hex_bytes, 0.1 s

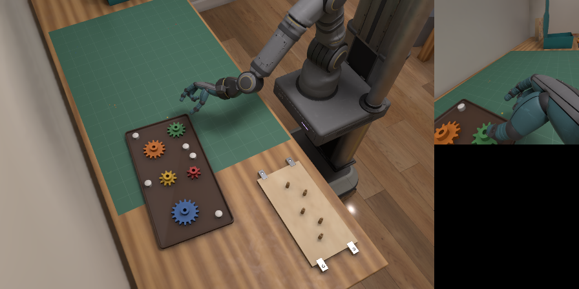R -102 907 757, -67 60 -43, -55 -1 84, 31, tips 13 10 105, 13 71 105, 5 36 63. Base. Camera 1010, -1 83 56, 100 1 0

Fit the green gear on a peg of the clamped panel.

7BD80488D800800800BA78068377F48067BC7F27FC8037F3800800800
